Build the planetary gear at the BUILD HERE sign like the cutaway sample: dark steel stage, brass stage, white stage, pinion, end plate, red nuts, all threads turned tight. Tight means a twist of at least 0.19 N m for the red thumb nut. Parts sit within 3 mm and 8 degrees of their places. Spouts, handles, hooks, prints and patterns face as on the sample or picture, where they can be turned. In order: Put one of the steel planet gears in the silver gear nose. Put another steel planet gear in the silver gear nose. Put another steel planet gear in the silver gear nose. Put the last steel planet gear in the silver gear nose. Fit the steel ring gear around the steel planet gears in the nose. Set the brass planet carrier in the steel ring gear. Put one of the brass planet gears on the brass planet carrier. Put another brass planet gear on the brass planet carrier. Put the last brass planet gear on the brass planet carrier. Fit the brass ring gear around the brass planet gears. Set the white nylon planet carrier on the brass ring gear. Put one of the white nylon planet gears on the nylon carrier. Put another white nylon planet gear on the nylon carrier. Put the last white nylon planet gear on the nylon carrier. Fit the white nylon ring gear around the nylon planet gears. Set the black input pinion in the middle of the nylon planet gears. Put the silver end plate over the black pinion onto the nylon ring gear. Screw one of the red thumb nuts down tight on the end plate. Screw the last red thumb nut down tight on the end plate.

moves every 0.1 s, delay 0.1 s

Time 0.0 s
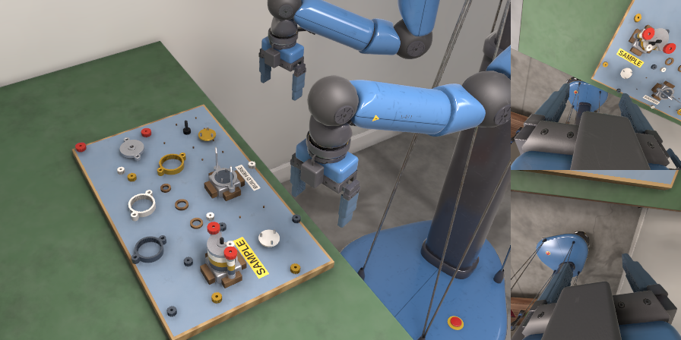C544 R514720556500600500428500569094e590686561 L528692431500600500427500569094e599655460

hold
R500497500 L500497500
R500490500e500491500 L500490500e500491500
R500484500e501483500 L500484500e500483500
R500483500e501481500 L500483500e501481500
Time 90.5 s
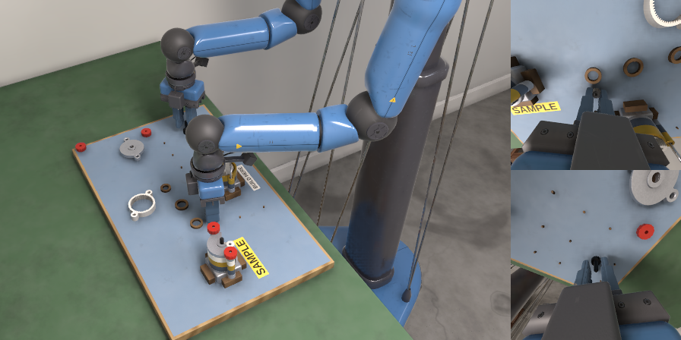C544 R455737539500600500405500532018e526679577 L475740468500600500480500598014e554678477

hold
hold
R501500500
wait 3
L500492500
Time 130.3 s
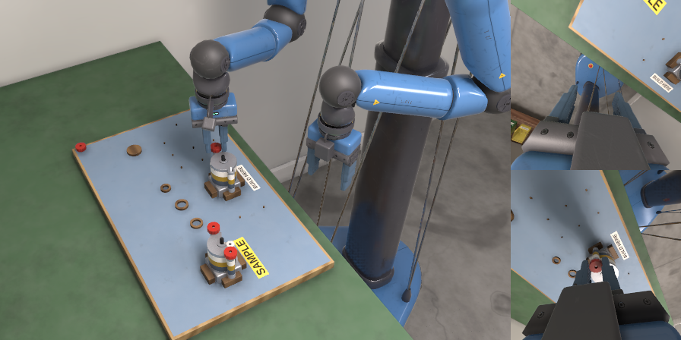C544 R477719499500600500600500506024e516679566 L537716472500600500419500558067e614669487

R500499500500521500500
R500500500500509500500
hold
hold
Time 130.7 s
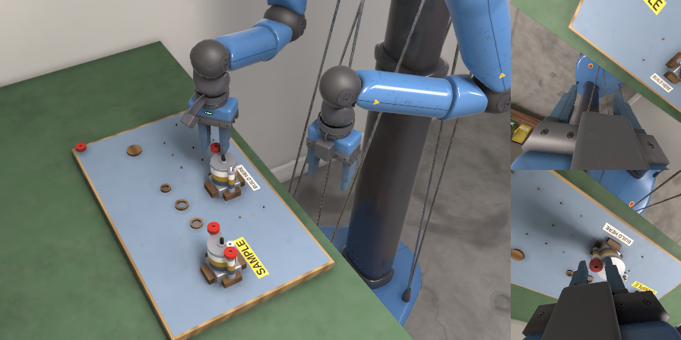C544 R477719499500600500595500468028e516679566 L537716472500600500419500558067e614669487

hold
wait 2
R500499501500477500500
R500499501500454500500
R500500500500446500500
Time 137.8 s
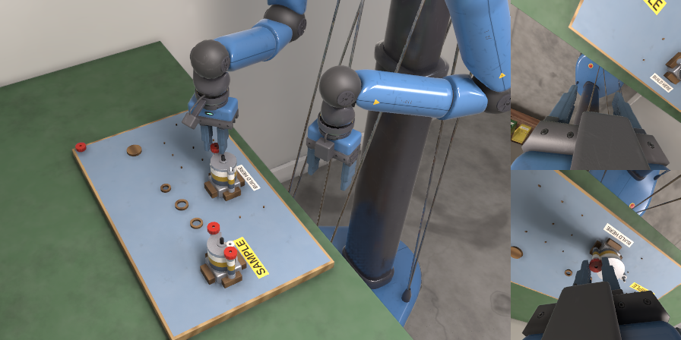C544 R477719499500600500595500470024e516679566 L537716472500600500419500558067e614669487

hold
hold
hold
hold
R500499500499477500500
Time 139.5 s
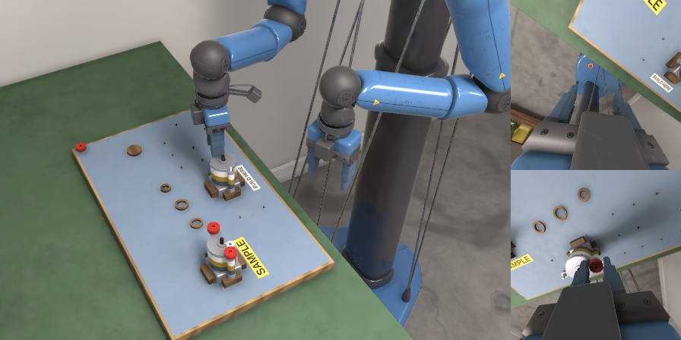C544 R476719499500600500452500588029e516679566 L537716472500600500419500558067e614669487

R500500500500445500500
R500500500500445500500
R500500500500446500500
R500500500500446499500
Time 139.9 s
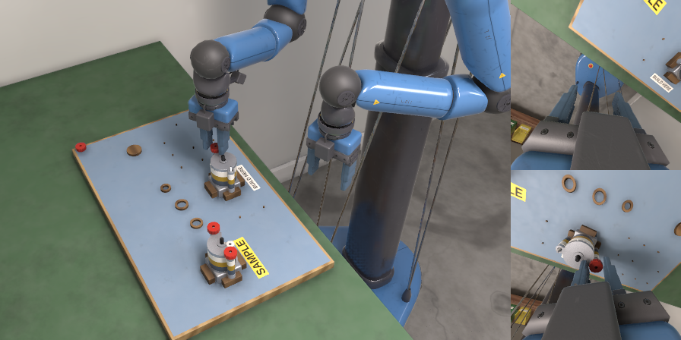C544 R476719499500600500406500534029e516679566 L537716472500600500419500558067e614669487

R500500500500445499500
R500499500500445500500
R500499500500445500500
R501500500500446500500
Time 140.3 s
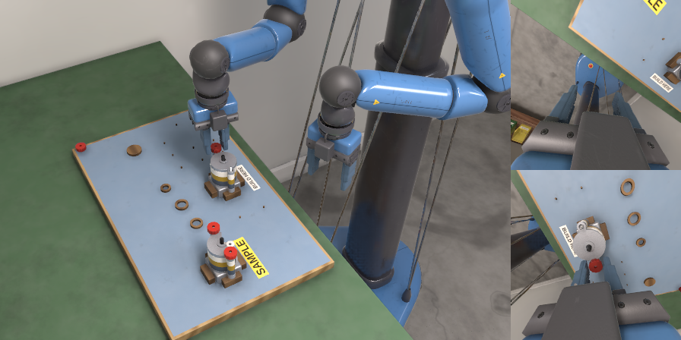C544 R476719499500600500411500453029e515679566 L537716472500600500419500558067e614669487

R500500500500446500500
R500500501500446500500
R500500501500445500500
R500500500500445500500
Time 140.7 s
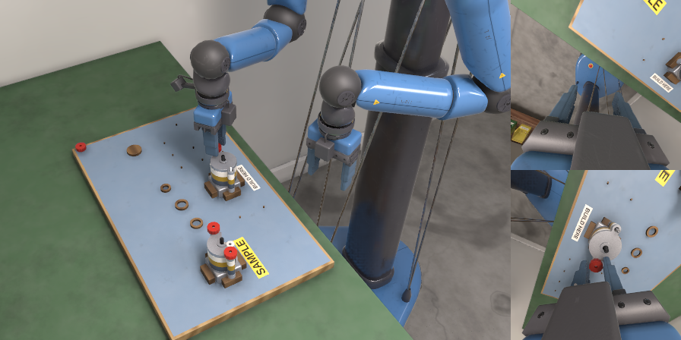C544 R477719499500600501484501401029e516679566 L537716472500600500419500558067e614669487

R500500500500446499500
R500500500500446499500
R500499500499448500491
R500500500499462500500
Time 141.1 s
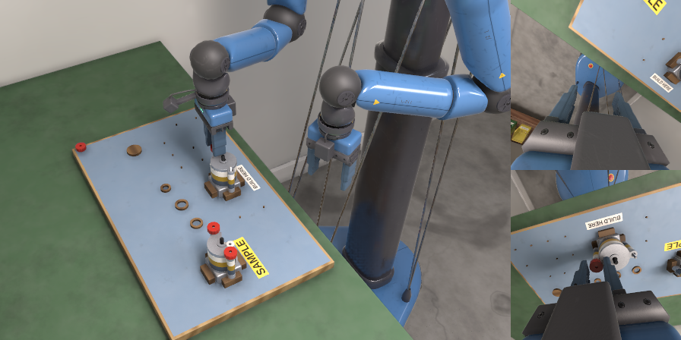C544 R476719499500600500560500420029e516679566 L537716472500600500419500558067e614669487

R500501500500479500500
R500500500500491500500
hold
hold
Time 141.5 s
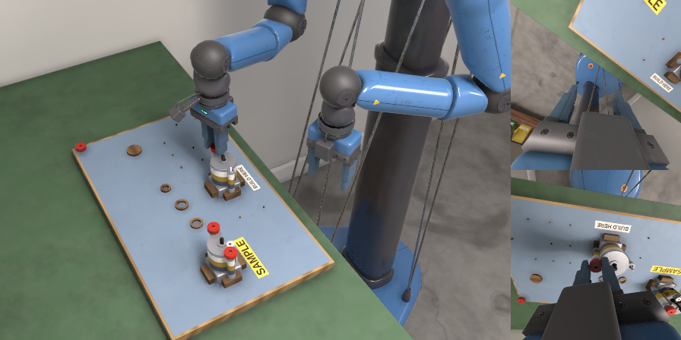C544 R477719499500600500575500434024e516679566 L537716472500600500419500558067e614669487

R500500500500500500493
R500500500500500500504
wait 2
R500500500500523500500
R500500500500546500500
R500500500500554500500
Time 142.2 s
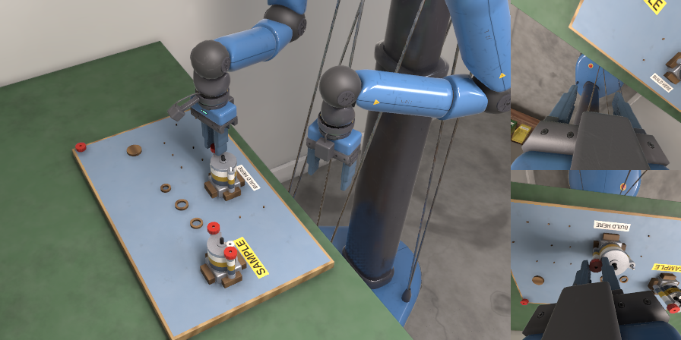C544 R477719499500600500557500418024e516679566 L537716472500600500419500558067e614669487

R500500500500555500500
R500500500500555500500
R500500500500555500500
R500500500500555500500
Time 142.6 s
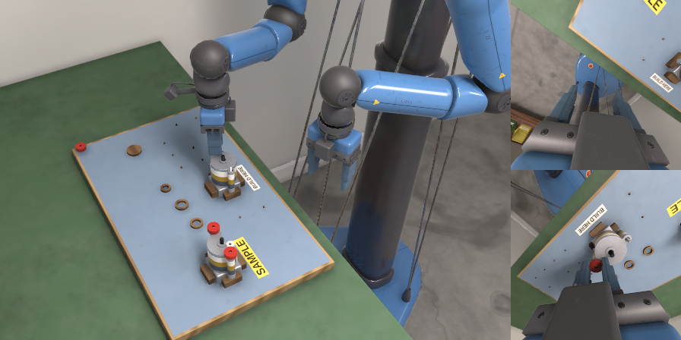C544 R477719499500600500489500401024e516679566 L537716472500600500419500558067e614669487

R500500500501554500500
R500500500501554500500
R500500500500555500500
R500500500500555500500
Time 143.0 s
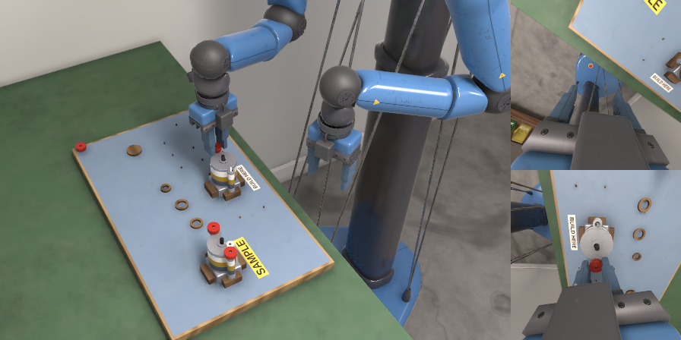C544 R477719499500600500420500441024e516679566 L537716472500600500419500558067e614669487

R500500500501555500500
R500500500501555500500
R500500500500554500500
R500500500500554500500
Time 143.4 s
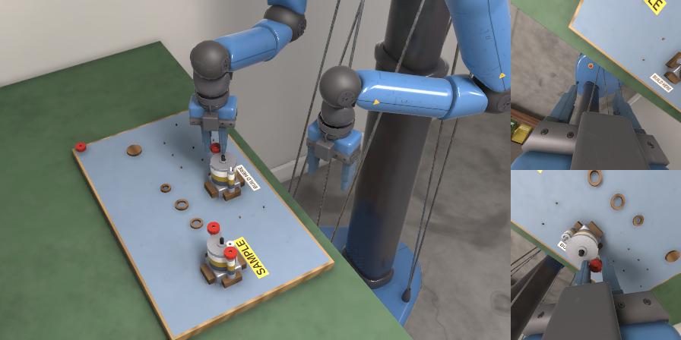C544 R477719499500600500402500519024e516679566 L537716472500600500419500558067e614669487

R500500500500555500500
R500500500500555500500
R500500500500555501500
R500500500501555501500
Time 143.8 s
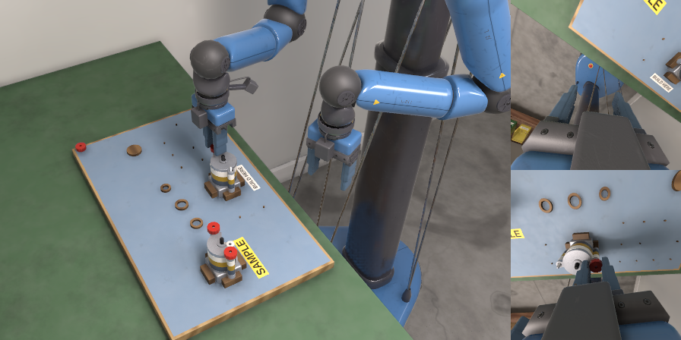C544 R477719499501600500447500585024e516679566 L537716472500600500419500558067e614669487

R500500500501554500500
R500500500500554500500
R500500500500555500500
R500499500501555500500
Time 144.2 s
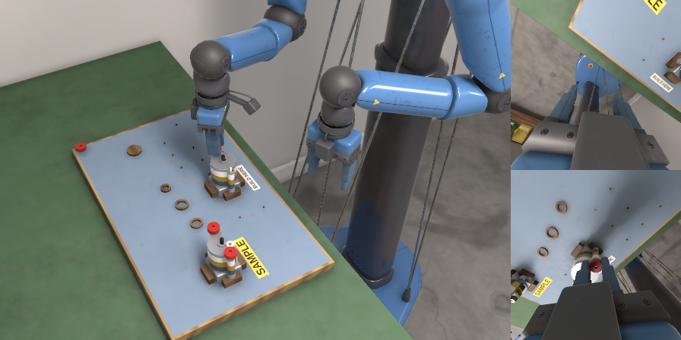C544 R477719499500600500527500596024e516679567 L537716472500600500419500558067e614669487

R500499500501555500500
R500500500500554500500
R500500500500554500500
R500499500501555500500
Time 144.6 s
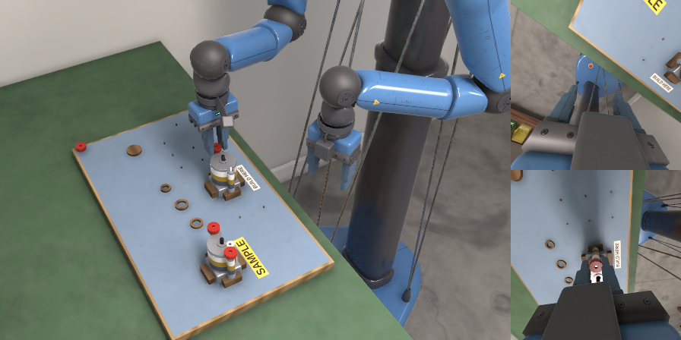C544 R477720499500600500593500536024e516679566 L537716472500600500419500558067e614669487

R500499500501552500510
R500499500500537500504
R500499500500521500500
R500499500500509500500
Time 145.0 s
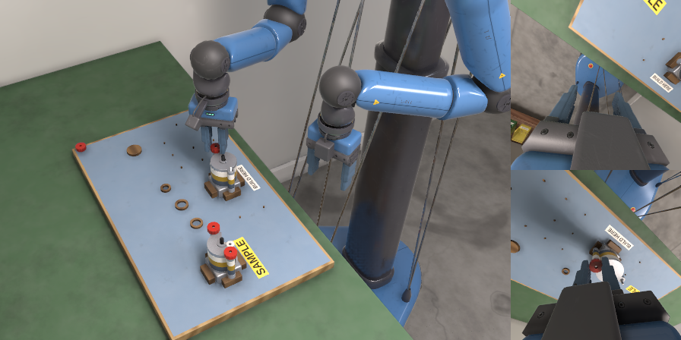C544 R477720499500600500596500473024e516679566 L537716472500600500419500558067e614669487

hold
hold
hold
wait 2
R500500500500478500500
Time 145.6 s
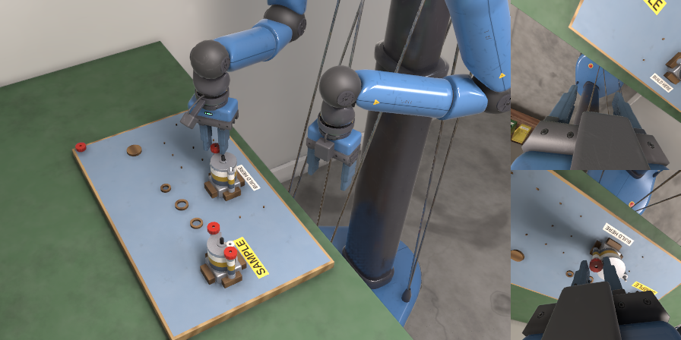C544 R477719499500600500595500468028e516679566 L537716472500600500419500558067e614669487

R500500500500456500500
R500500500500449500500
R500500500500448500500
R500500500500447500500
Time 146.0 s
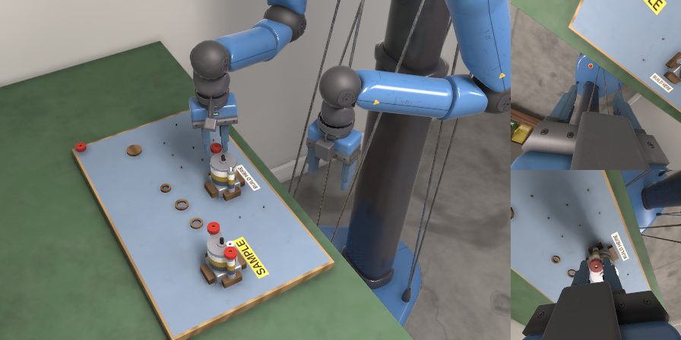C544 R477719499500600500593500538028e516679566 L537716472500600500419500558067e614669487

R500500500500447500500
R500500501500448500500
R500500501500448499500
R500499500500448499500
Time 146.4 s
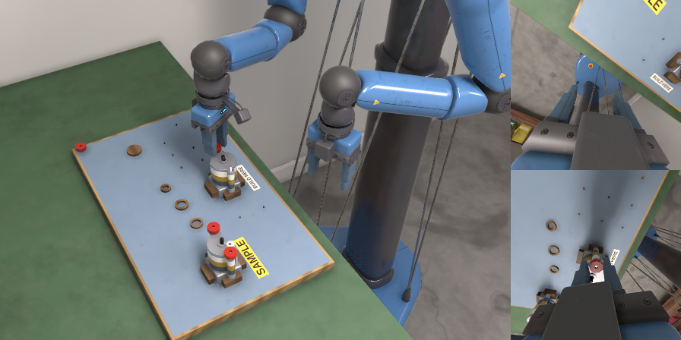C544 R477720499500600500547500588028e516679566 L537716472500600500419500558067e614669487

R500499499500448500500
R500500500500448500500
R500500500500447500500
R500500500500447500500
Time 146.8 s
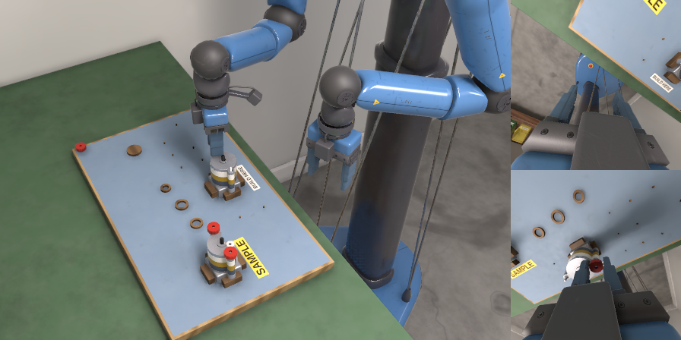C544 R476719499500600500460500592028e516679566 L537716472500600500419500558067e614669487

R500500500500448499500
R500500500500448499500
R500499500500448500500
R500499500500448500500
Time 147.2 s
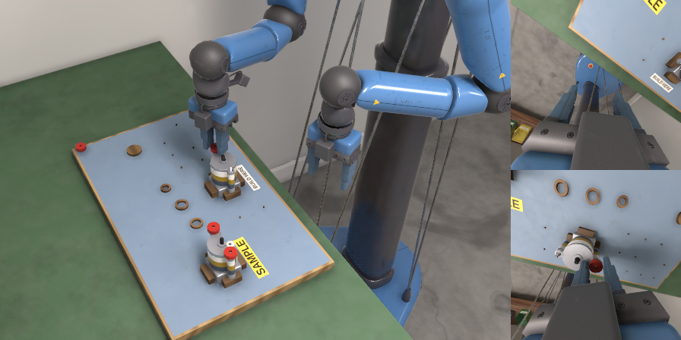C544 R476719499500600500407500536028e516679566 L537716472500600500419500558067e614669487

R500500500500448500500
R500500500500448500500
R501500501500447500500
R500500500500447499500
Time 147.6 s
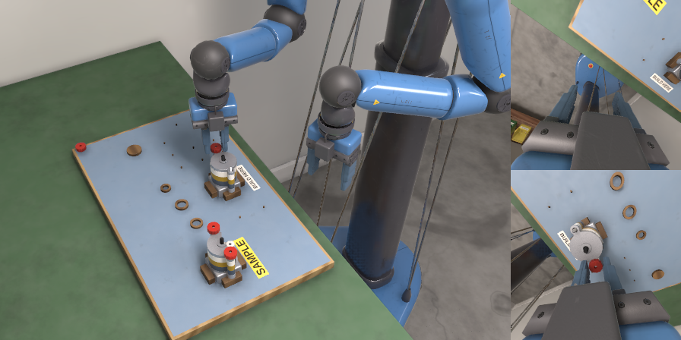C544 R476719499500600501405500469028e516679566 L537716472500600500419500558067e614669487

R500500500500448499500
R500500500500448500500
R500500500499448500500
R500499500499447500500
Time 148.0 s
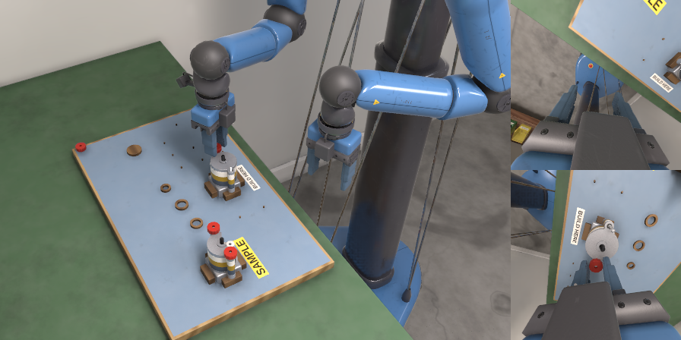C544 R477720499500600501456501410028e516679566 L537716472500600500419500558067e614669487

R500499500500447500500
R500500500500448500500
R500500500500451500491
R500500500500464500500
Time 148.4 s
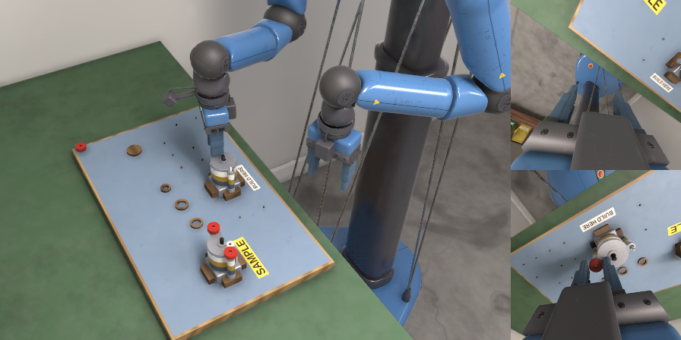C544 R476719499500600500532500405028e516679566 L537716472500600500419500558067e614669487

R500500500500479500500
R500500500500491500500
hold
hold
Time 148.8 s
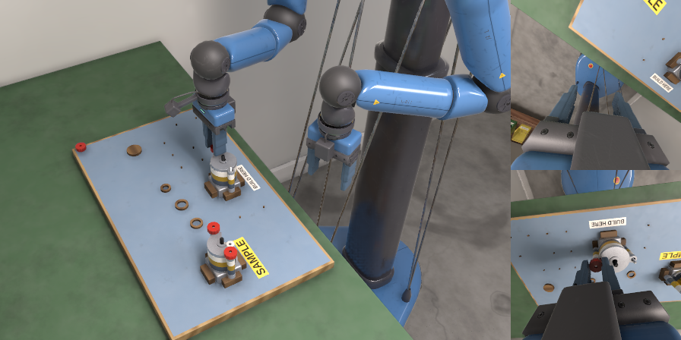C544 R476719499500600501557501418024e516679566 L537716472500600500419500558067e614669487

hold
R500500500500500500494
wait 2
R500500500500522500500
R500500500500544500500
R500500500500552500500
R500500500500553500500
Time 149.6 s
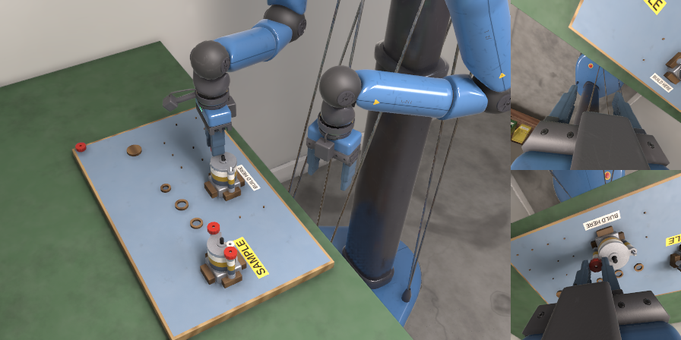C544 R476719499500600501519500402023e516679566 L537716472500600500419500558067e614669487

R500500500500553500500
R500500500500552500500
R500500500500552501500
R500500500500553501500
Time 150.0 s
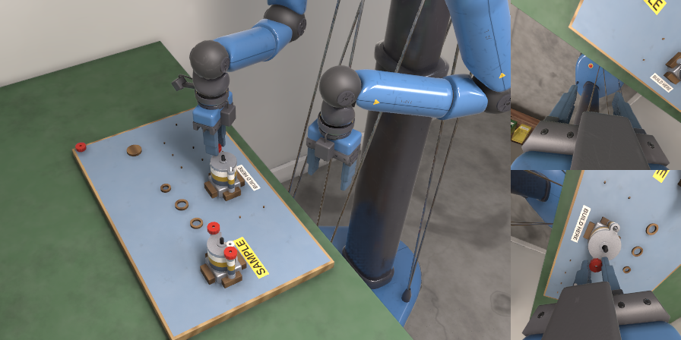C544 R476720499500600500451500413023e516679566 L537716472500600500419500558067e614669487

R500500500500553500500
R500500500500553500500
R500500499500552500500
R500500499500552500500
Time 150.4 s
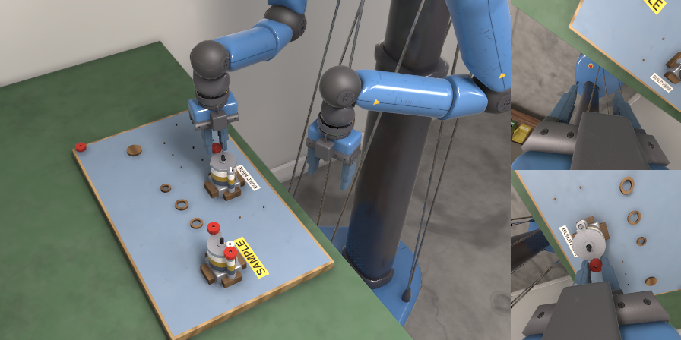C544 R477720500500600500403500474023e516679567 L537716472500600500419500558067e614669487

R500500499500552500500
R500500500500553500500
R500500500501553500500
R499500500501553500500
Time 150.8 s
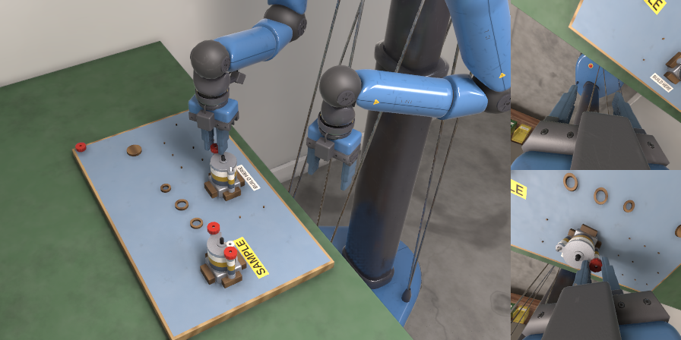C544 R477720499500600500419500559023e516679567 L537716472500600500419500558067e614669487

R499500500500552501500
R499500500500552501500
R499500500501553501500
R499500500501553500500
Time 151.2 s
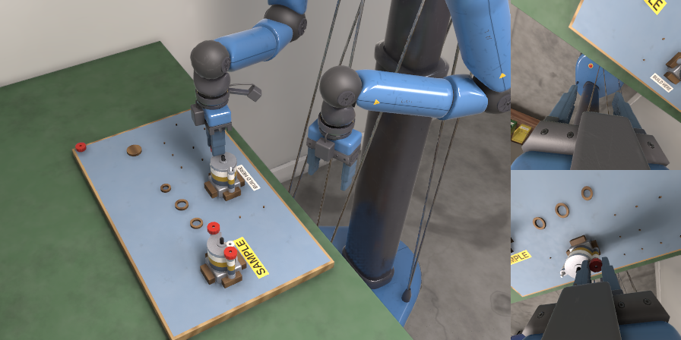C544 R477720499500600500485500599023e516679566 L537716472500600500419500558067e614669487

R499500500500553500500
R499500500500553501500
R499500500501553501500
R500500500500551500500
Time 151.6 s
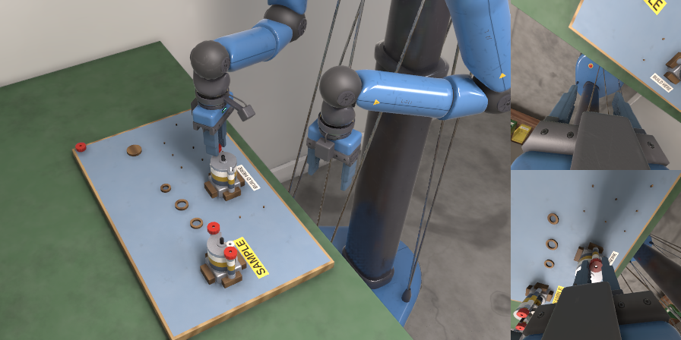C544 R477720499500600500551500586023e516679566 L537716472500600500419500558067e614669487

R500500500500537500500
R499500500500521500500
R499500500500510500500
hold
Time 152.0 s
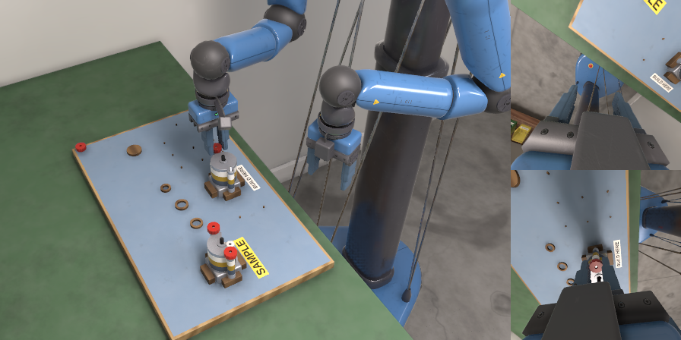C544 R477720500501600501589499546024e516679566 L537716473500600500419500558067e614669487

hold
R500500499500501500510
R500500499500501500504
hold
hold
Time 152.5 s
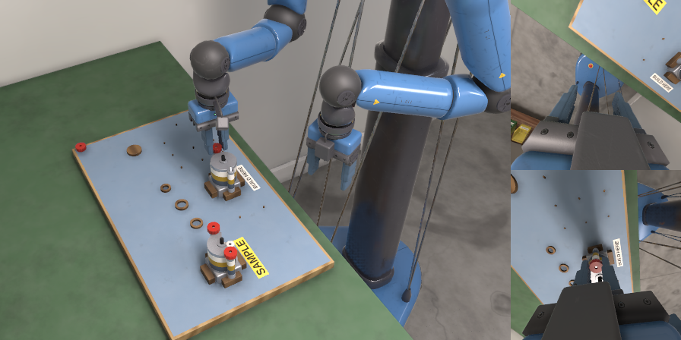C544 R477720500501600501590499544025e516679566 L537716473500600500419500558067e614669487

hold
hold
R500499500500497500500
R500499500500479500500
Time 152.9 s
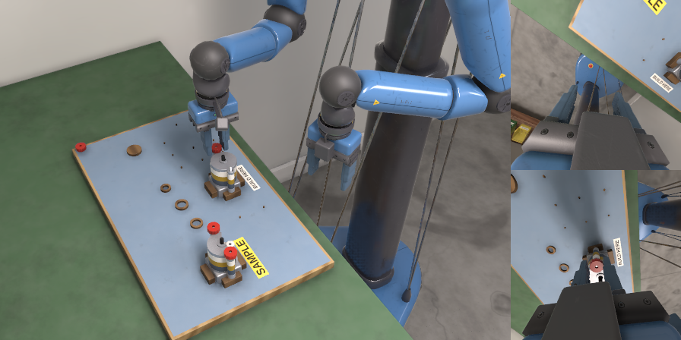C544 R477720499501600501590499544028e516679566 L537716472500600500419500558067e614669487

R500500500500460500500
R500500500500452500500
R500500500500451500500
R500500500499450500500
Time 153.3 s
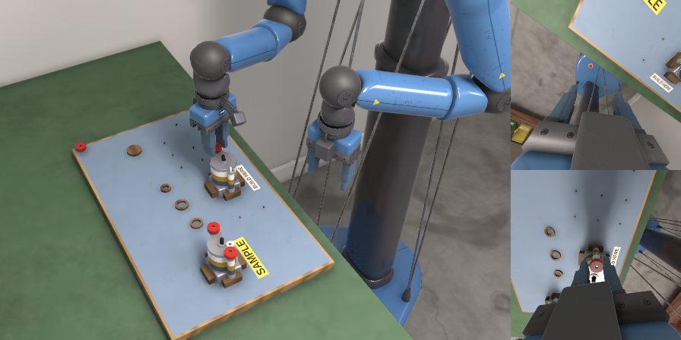C544 R477720499500600501558499581028e516679566 L537716472500600500419500558067e614669487

R500500501500450499500
R500500501500450500500
R500500500500450500500
R500500500500450500500
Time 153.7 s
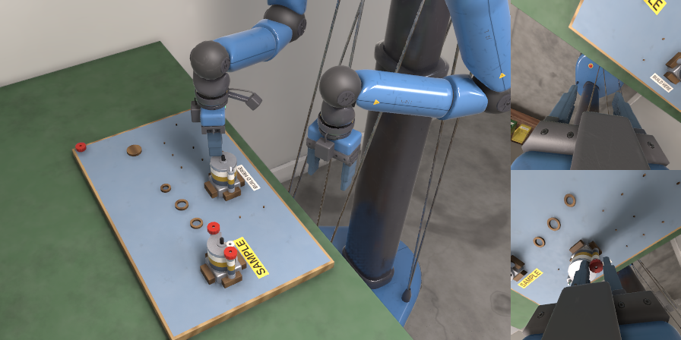C544 R477720499500600500477500597028e516679567 L537716472500600500419500558067e614669487

R500499500500451500500
R500499500500451500500
R500500500500453499500
R500500500500465499500
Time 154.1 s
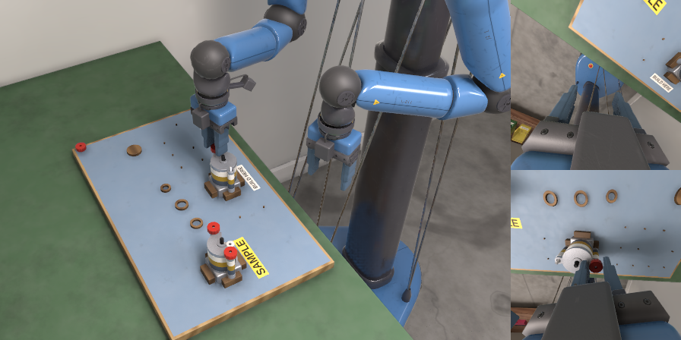C544 R477719499500600500423500564028e516679567 L537716472500600500419500558067e614669487

R500498500500480500500
R500490500500491500500
R498482500500497500500
R488481503499496501500
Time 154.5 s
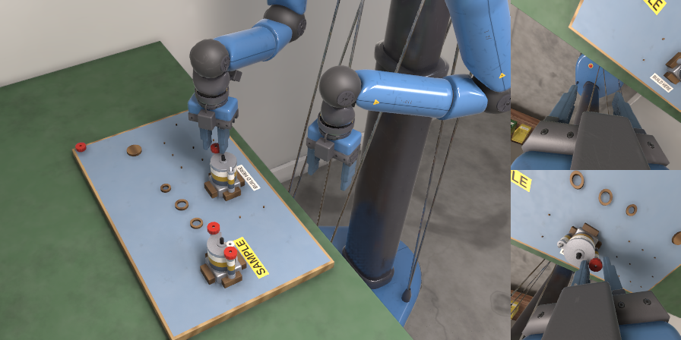C544 R476718499500600500405500532028e515679566 L537716472500600500419500558067e614669487

R476484507498492502507
R462490511499487501500
R452497514501483500500
R447500516501481500500
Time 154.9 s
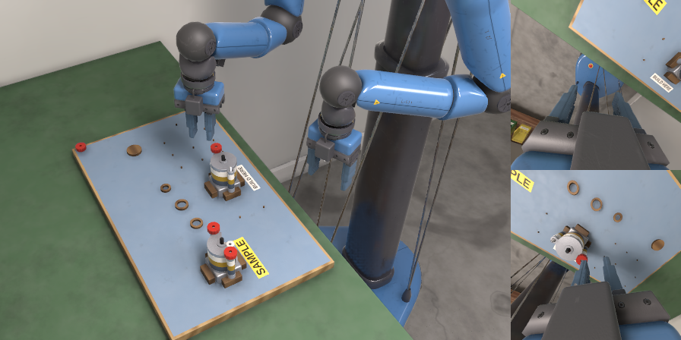C544 R464711503499600498401499517034e510678562 L537716472500600500419500558067e614669487

R446500516501481499500
R445500515502481500500
R446500515501481501500
R446500516500480501500
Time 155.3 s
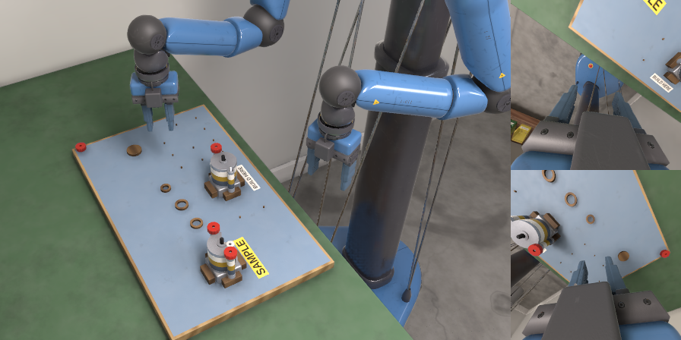C544 R443711509501600500400501491035e501676558 L537716472500600500419500558067e614669487

R446501516500480500500
R446504516500481500500
R447510515500482501500
R452522513500483501500
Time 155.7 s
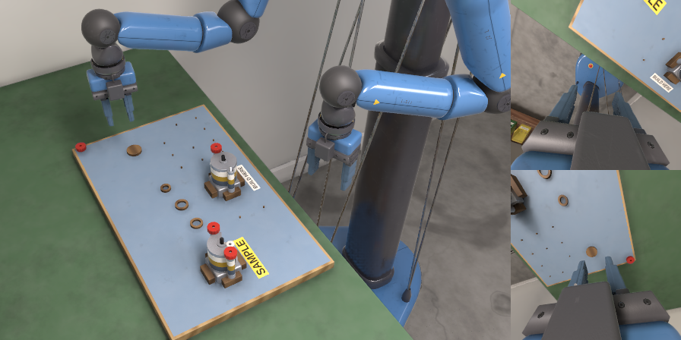C544 R420712515501600500407501462035e486671554 L537716472500600500419500558067e614669487

R457532512500484501500
R461538511500486501500
R465539509500488501500
R475533506500491501500
